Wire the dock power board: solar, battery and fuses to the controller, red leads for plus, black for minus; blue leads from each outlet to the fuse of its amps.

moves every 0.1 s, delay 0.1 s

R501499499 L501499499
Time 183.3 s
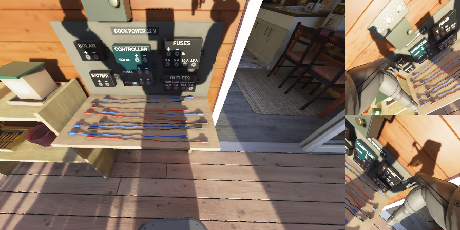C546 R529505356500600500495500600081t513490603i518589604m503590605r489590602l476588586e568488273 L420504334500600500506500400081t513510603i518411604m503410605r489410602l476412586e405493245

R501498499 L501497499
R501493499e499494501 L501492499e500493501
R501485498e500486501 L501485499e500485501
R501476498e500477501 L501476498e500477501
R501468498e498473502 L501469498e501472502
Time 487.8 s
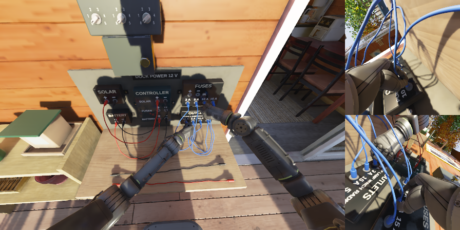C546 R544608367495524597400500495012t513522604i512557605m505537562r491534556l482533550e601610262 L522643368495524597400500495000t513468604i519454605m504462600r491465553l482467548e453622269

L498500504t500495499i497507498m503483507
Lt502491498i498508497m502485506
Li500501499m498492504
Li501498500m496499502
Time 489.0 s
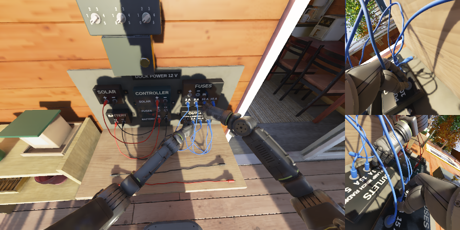C546 R544608367495524597400500495012t513522604i512557605m505537562r491534556l482533550e601609261 L521643369495524597400500495003t512466604i517456604m502445609r491465553l482467548e453622269

hold
hold
hold
hold
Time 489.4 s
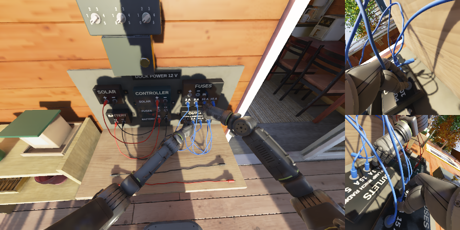C546 R544608367495524597400500495012t513522604i512557605m505537562r491534556l482533550e601609261 L521643369495524597400500495003t512466604i517456604m502445609r491465553l482467548e453622269

hold
hold
hold
hold
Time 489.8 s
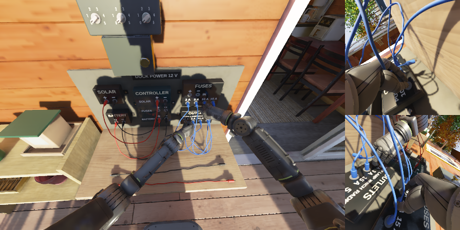C546 R544608367495524597400500495012t513522604i512557605m505537562r491534556l482533550e601609261 L521643369495524597400500495003t512466604i517456604m502445609r491465553l482467548e453622269

hold
hold
hold
hold
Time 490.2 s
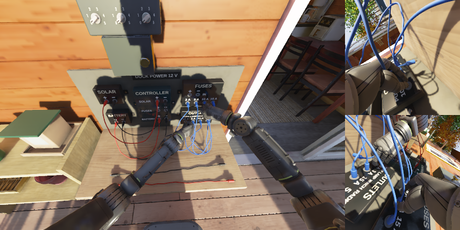C546 R544608367495524597400500495012t513522604i512557605m505537562r491534556l482533550e601609261 L521643369495524597400500495003t512466604i517456604m502445609r491465553l482467548e453622269

hold
hold
hold
hold
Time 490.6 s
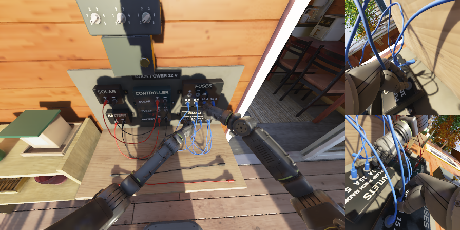C546 R544608367495524597400500495012t513522604i512557605m505537562r491534556l482533550e601609261 L521643369495524597400500495003t512466604i517456604m502445609r491465553l482467548e453622269

hold
hold
hold
hold
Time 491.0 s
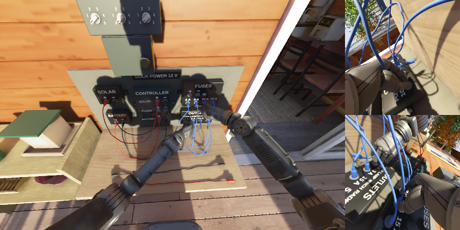C546 R544608367495524597400500495012t513522604i512557605m505537562r491534556l482533550e601609261 L521643369495524597400500495003t512466604i517456604m502445609r491465553l482467548e453622269

hold
hold
hold
hold
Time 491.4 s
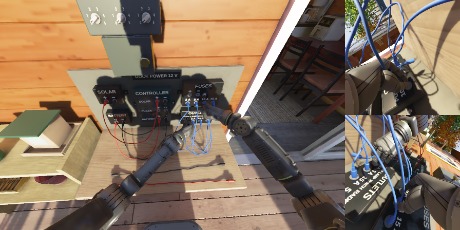C546 R544608367495524597400500495012t513522604i512557605m505537562r491534556l482533550e601609261 L521643369495524597400500495003t512466604i517456604m502445609r491465553l482467548e453622269

L498499497
L495498495
L489497489
L484496483
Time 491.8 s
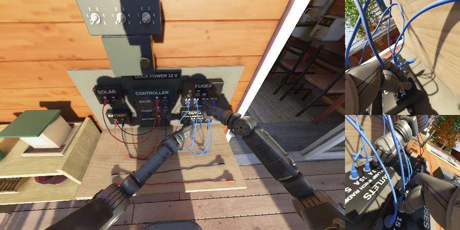C546 R544608367495524597400500495012t513522604i512557605m505537562r491534556l482533550e601609261 L521643368495524597400500495003t512466604i517456604m502445609r491465553l482467548e451622268

L481494475
L480491468
L482489463
L484488460
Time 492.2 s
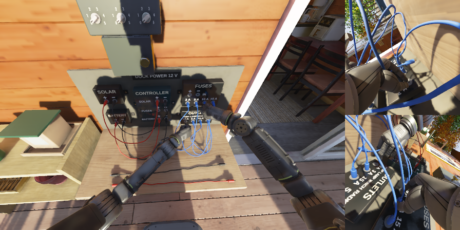C546 R544608367495524597400500495012t513522604i512557605m505537562r491534556l482533550e601609261 L515641361495525597400500495003t512466604i517456604m502445609r491465553l482467548e443625261

L486488458500499500500
L486489458498497499500
L487490457495492497500
L486492458491487496500
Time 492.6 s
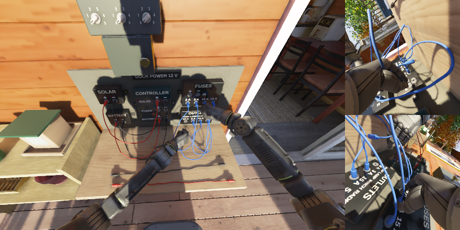C546 R544608367495524597400500495012t513522604i512557605m505537562r491534556l482533550e601609261 L512638350495525597400500494003t512466604i517456604m502445609r491465553l482467548e439628254

L485494459489483495500
L482496460487481494500e522509450
L479499462486479494500e515505458
L475502466485479493500e506502468
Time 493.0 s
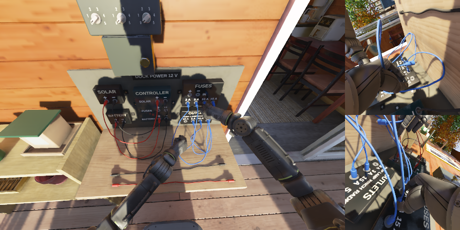C546 R544608367495524597400500495012t513522604i512557605m505537562r491534556l482533550e601609262 L507637338483535592402504480003t512466604i517456604m502445609r491465553l482467548e442631240

L472506471485478493500e498500479
L471510476485479493500e493500488
L475515482485478493500e496500495
L480518488485479493500e501500501
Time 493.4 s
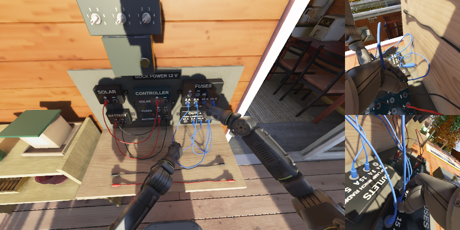C546 R544608367495524597400500495012t513522604i512557605m505537562r491534556l482533550e601609262 L499639328467551580409505459003t512466604i517456604m502445609r491465553l482467548e442632231

L487518494485479494500e508500508
L492517498485479494500e512500513
L496512500487482495500e513500516
L498508500490485495500e512500515
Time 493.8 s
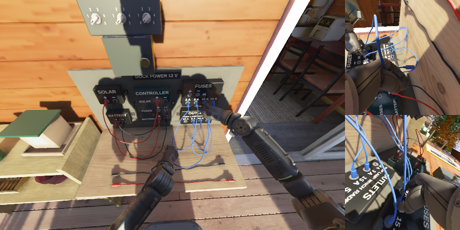C546 R544608367495524597400500495012t513522604i512557605m505537562r491534556l482533550e601609262 L494645325456565562420503440003t512466604i517456604m502445609r491465553l482467548e443632232

hold
L499501500496495498500
L499500500
hold
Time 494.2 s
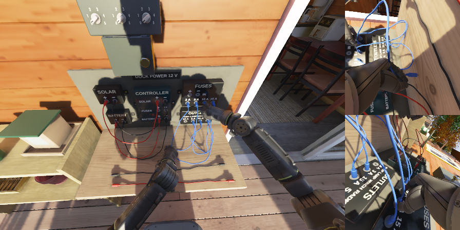C546 R544608367495524597400500495012t513522604i512557605m505537562r491534556l482533550e601609262 L493647324451572550429500430003t512466604i517456604m502445609r491465553l482467548e446632236

L499500499500500500500
hold
hold
hold
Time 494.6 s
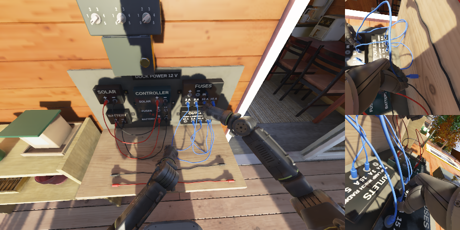C546 R544608367495524597400500495012t513522604i512557605m505537562r491534556l482533550e601609262 L493647325451572549429500429003t512466604i517456604m502445609r491465553l482467548e446632236

hold
hold
hold
hold
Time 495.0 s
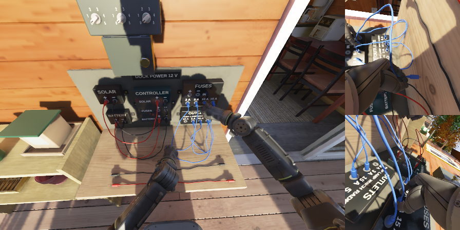C546 R544608367495524597400500495012t513522604i512557605m505537562r491534556l482533550e601609262 L493647324451572549429500429003t512466604i517456604m502445609r491465553l482467548e446632236

hold
hold
hold
hold
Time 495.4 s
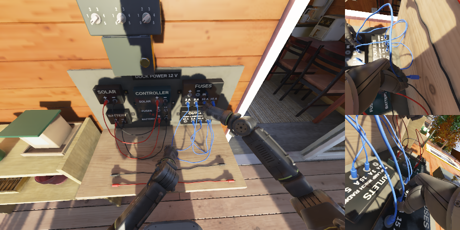C546 R544608367495524597400500495012t513522604i512557605m505537562r491534556l482533550e601609262 L493647324451572549429500429003t512466604i517456604m502445609r491465553l482467548e446632236

hold
L500501498500499500500
L500504497500497499500
L502509495499495499500
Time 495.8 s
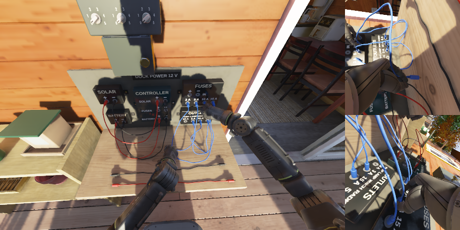C546 R544608367495524597400500495012t513522604i512557605m505537562r491534556l482533550e601609262 L493647324451572549429500429003t512466604i517456604m502445609r491465553l482467548e446632236

L505514493499493498500
L510517492499492498500
L515518491499492498500
L519518491498492498500
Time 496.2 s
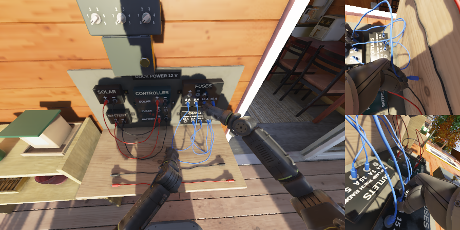C546 R544608367495524597400500495012t513522604i512557605m505537562r491534556l482533550e601609262 L494651323449573545434500425003t512466604i517456604m502445609r491465553l482467548e449632234

L521517492498492498500e519499502
L519516493498491498500e513499509
L516515495499492498500e507499514
L511512496499493498500e503499515
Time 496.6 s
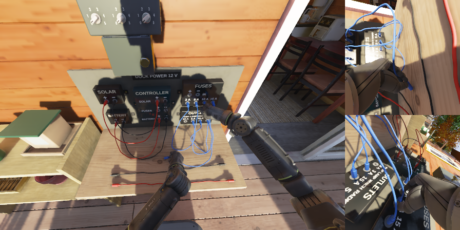C546 R544608367495524597400500495012t513522604i512557605m505537562r491534556l482533550e601609262 L500656320447575539441500420003t512466604i517456604m502445609r491465553l482467548e455631234

L507509497499494498500e501499512
Le500499509
hold
hold
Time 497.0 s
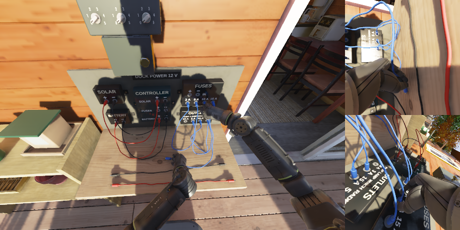C546 R544608367495524597400500495012t513522604i512557605m505537562r491534556l482533550e601609262 L503660319445576535446500416003t512466604i517456604m502445609r491465553l482467548e456631238

hold
hold
hold
Lt499514500i500492500m501491498
Lt499517500m502491498
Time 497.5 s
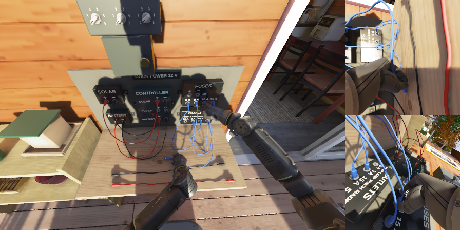C546 R544608367495524597400500495012t513522604i512557605m505537562r491534556l482533550e601609262 L503660319445576534447500415003t512466604i517456604m502445609r491465553l482467548e456631238

Lt499515500i500492500m502492498
Li500489501m501489499
Li500490501m500488499
Lm500488499
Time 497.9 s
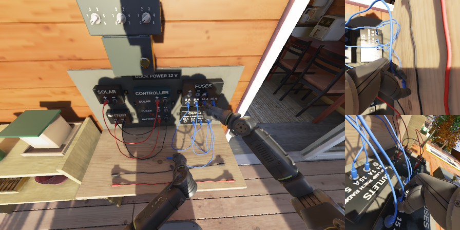C546 R544608367495524597400500495012t513522604i512557605m505537562r491534556l482533550e601609262 L503660319445576534447500415030t511482604i517446605m503434607r491465553l482467548e456631238

Lm500489499
Lm500493499
hold
hold
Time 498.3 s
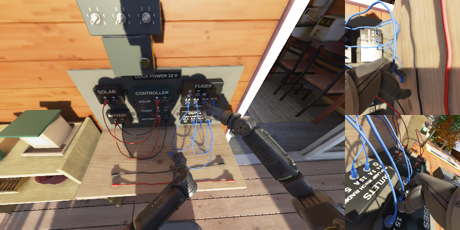C546 R544608367495524597400500495012t513522604i512557605m505537562r491534556l482533550e601609262 L503660319445576534447500415041t511483604i518439605m503421606r491465553l482467548e456631238

hold
L501499501
L503499504501499500500e501499511
L508498509501498501500e503497521
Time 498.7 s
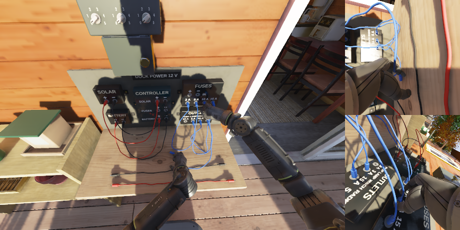C546 R544608367495524597400500495012t513522604i512557605m505537562r491534556l482533550e601609262 L503660320445576534447500415042t511483604i518439605m503420605r491465553l482467548e456631238

L511497514501497502500e505495530
L513494519501497502500e508492536
L511491523501497502500e507491539
L505488524501497502500e504490537
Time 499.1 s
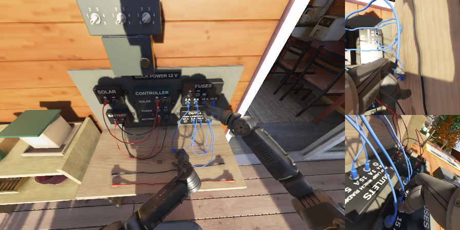C546 R544608367495524597400500495012t513522604i512557605m505537562r491534556l482533550e601610262 L507659324443575534449500414042t511483604i518439605m503420605r491465553l482467548e457630245

L499487523501497501500
L491489520501497501500
L487492515502497502500
L487496510502497502500
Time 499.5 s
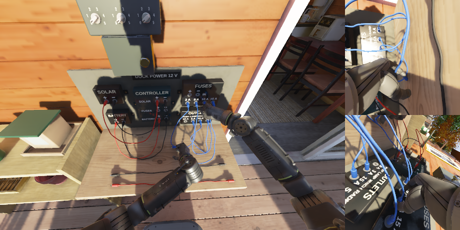C546 R543608367495524597400500495012t513522604i512557605m505537562r491534556l482533550e601609262 L506656331440573532452500412042t511483604i518439605m503420605r491465553l482467548e458627255

L490498506
L494499503501498501500
hold
hold
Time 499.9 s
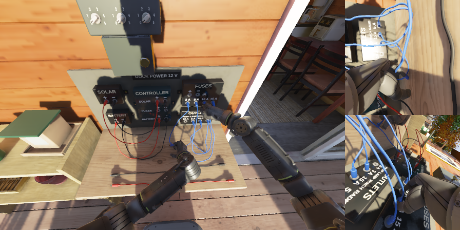C546 R544608367495524597400500495012t513522604i512557605m505537562r491534556l482533550e601609262 L503655333438572532455500411042t511483604i517439605m503420605r491465553l482467548e457627256

hold
L498499497498501497500
L497499494496501493500
L496499487494502489500e486504493
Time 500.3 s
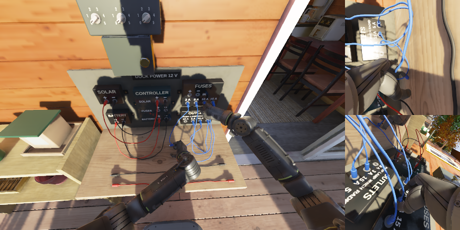C546 R544608367495524597400500495012t513522604i512557605m505537562r491534556l482533550e601609262 L503655333439573531454500411042t511483604i517439605m503420605r491465553l482467548e457627256

L495499480492502485500
L494500474490503482500
L493499470489503481500
L493500469489503480500
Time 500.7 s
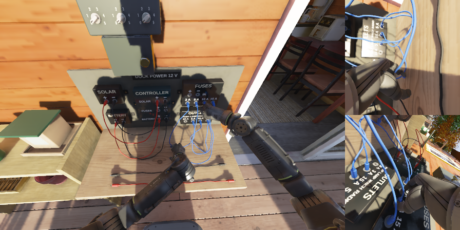C546 R544608367495524597400500495012t513522604i512557605m505537562r491534556l482533550e601609262 L502656326454585525452500412042t511483604i517439605m503419605r491465553l482467548e451629251

L493499469489503481500
L493500471489503480500
L494499474489504481500
L494500480490503483500
